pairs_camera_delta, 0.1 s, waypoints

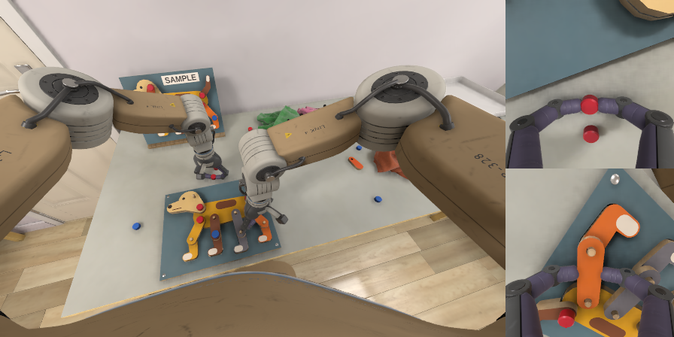R 14 160 543, 0 59 81, -66 60 -44, 22, tips 0 -20 129, 0 19 130. L -152 39 662, 0 59 80, -100 -6 5, 14, tips 0 15 128, 0 -15 129. Base. Head 0 53. Camera 553, 0 -59 -80

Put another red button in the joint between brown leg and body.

R: position x=+0 y=+0 z=+0 rotation rx=-0.4 ry=+0.4 rz=-0.2 grip=-15 thumb thumb_x=+0 thumb_y=+2 thumb_z=-1 index index_x=+0 index_y=-4 index_z=-2 | L: position x=+0 y=-1 z=-2 grip=-14 thumb thumb_x=+0 thumb_y=-11 thumb_z=-6 index index_x=+0 index_y=+19 index_z=-11 | base forward=+0 left=+1 turn_left=-0.1 | head pan=+0.1 tilt=+0.0
